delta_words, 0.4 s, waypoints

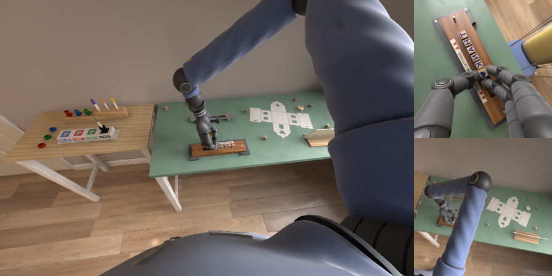R 33 635 465, 33 91 -25, -42 -10 -90, 5, tips 0 -17 176, 15 15 179, -15 7 177. Base. Camera 1483, 0 78 62, 100 0 0

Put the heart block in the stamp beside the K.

R down 3 close 5t500503499i500495498m500501500 B500500500
